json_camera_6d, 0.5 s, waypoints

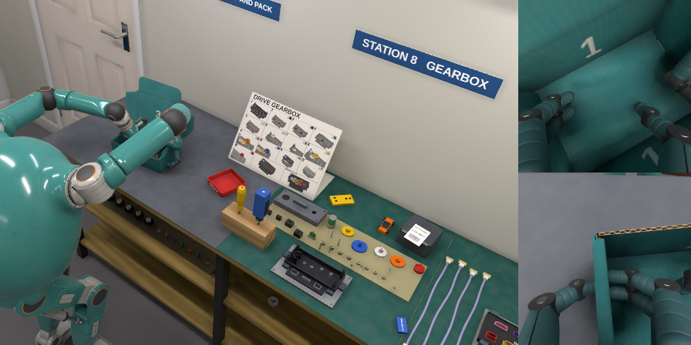R -385 -25 1930, -28 92 27, -87 -36 32, 5, tips 0 -11 129, 12 10 130, -12 11 130. L -491 -105 1989, 24 55 80, 52 62 -58, 85, tips 0 52 146, 12 -50 147, -12 -50 147. Base. Camera 1273, 9 -76 -64
{"right": {"position": [-0.385, -0.025, 1.930], "rotation": [-0.392, 0.141, -0.909, -0.875, -0.363, 0.321], "gripper": 0.005, "thumb": [0.000, -0.011, 0.129], "index": [0.012, 0.010, 0.130], "middle": [-0.012, 0.011, 0.130]}, "left": {"position": [-0.491, -0.105, 1.989], "rotation": [0.816, -0.562, 0.134, 0.524, 0.622, -0.582], "gripper": 0.085, "thumb": [0.000, 0.052, 0.146], "index": [0.012, -0.050, 0.147], "middle": [-0.012, -0.050, 0.147]}, "base": [0.000, 0.000, 0.000]}

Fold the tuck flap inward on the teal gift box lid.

{"right": {"position": [-0.387, -0.028, 1.918], "rotation": [-0.348, 0.169, -0.922, -0.900, -0.336, 0.278], "gripper": 0.019, "thumb": [0.000, -0.021, 0.129], "index": [0.012, 0.020, 0.130], "middle": [-0.012, 0.021, 0.130]}, "left": {"position": [-0.496, -0.093, 1.999], "rotation": [0.794, -0.587, 0.161, 0.563, 0.608, -0.560], "gripper": 0.085, "thumb": [0.000, 0.052, 0.146], "index": [0.012, -0.050, 0.147], "middle": [-0.012, -0.050, 0.147]}, "base": [0.000, 0.000, 0.000]}
